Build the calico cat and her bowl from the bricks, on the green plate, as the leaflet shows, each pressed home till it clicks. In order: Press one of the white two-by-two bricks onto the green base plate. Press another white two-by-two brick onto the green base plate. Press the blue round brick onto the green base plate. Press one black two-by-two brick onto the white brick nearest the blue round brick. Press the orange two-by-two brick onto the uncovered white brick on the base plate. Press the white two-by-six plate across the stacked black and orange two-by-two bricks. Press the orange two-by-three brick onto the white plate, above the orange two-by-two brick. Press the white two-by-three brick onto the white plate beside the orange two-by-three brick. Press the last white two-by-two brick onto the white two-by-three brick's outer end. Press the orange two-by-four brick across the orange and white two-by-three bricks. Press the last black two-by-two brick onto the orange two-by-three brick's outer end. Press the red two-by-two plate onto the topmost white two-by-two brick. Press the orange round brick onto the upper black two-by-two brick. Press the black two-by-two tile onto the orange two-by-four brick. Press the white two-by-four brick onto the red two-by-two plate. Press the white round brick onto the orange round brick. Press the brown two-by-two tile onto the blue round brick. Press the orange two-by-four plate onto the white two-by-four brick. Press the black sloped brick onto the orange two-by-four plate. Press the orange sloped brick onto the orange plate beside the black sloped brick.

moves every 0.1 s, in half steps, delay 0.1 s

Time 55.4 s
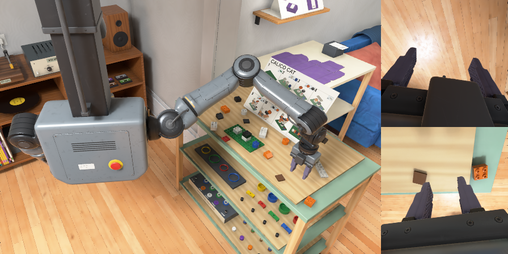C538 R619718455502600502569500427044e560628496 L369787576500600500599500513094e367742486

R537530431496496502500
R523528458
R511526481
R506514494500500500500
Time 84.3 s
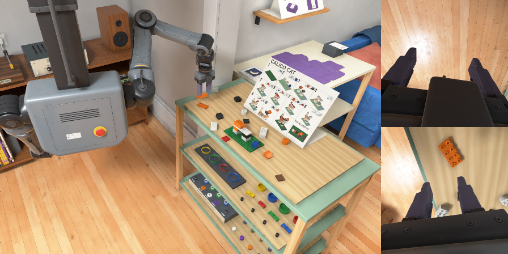C538 R526710591500600500585500552044e454617588 L318787601500600500595500532094e334742512

R527500422500540500500
R530506410500546500500
R532516404500548500500
R532528404500548500500e566500492
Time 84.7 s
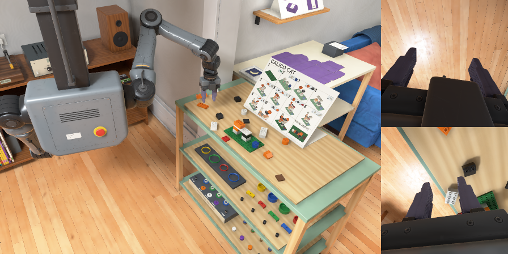C538 R532711573500600500597500523044e461616587 L318787601500600500595500532094e334742512

R530540412500544500500e572506491
R523548432498534500500
R515550457498522500500
R507542480500512500500
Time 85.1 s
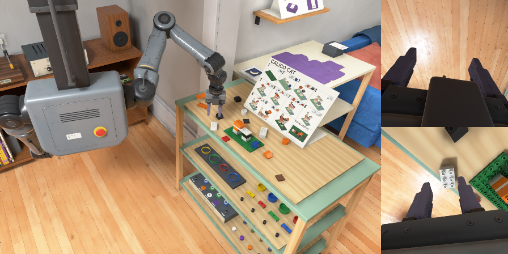C538 R538720556500600500600500494044e476618586 L318788601500600500595500532094e334742512

R502530494
R500514498
R500504500
R500500500
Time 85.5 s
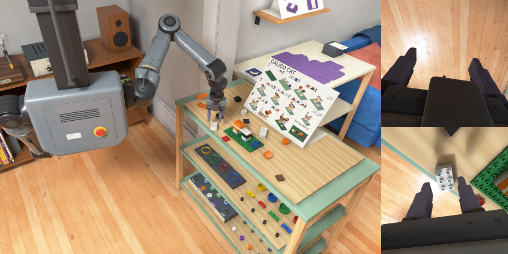C538 R539726554500600500600500490044e482621586 L318787601500600500595500532094e334742512

hold
R500502500
R500514500
R502526498500502500500
R502532498
R500532500
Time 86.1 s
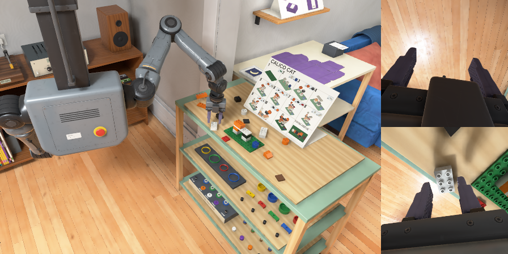C538 R539729553500600500599500490044e483622587 L318787601500600500595500532094e334742512

R500526500
R500520500
hold
R500502500
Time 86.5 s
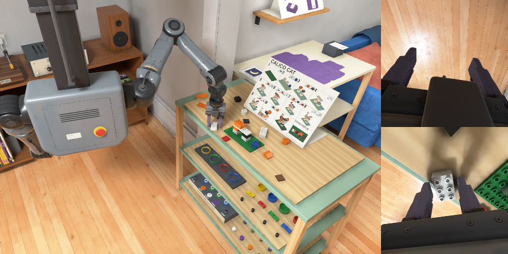C538 R539735553500600500599500489044e486626587 L318787601500600500595500532094e334742512

R500500500500500500475
hold
R500502500
hold
hold
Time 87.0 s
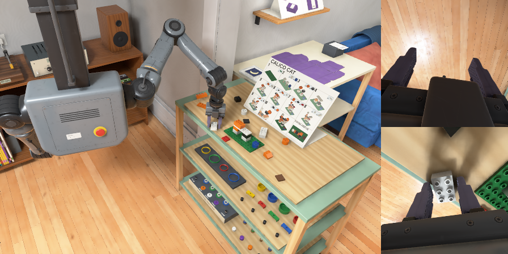C538 R539735553500600500599500489036e486626587 L318787601500600500595500532094e334742512

hold
hold
hold
R500482500
R502462498500498500500
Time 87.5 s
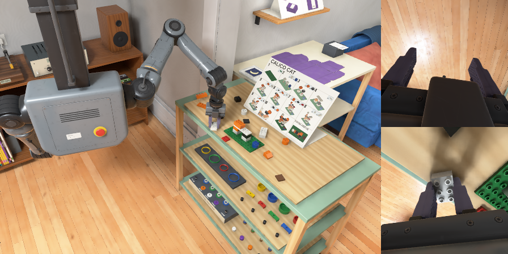C538 R539735553500600500599500489030e486626587 L318787601500600500595500532094e334742512

R512442493500492500500
R525428486500486500500
R545428477500476500500e516472475
R562438466500466500500e538480469
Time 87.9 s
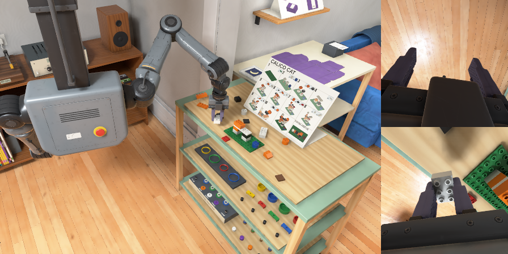C538 R543721551500600500600500498030e483621585 L318787601500600500595500532094e334742512

R573454457500458500500e560494466
R581470450500454500500
R585486450500452500500
R585498452500452498500
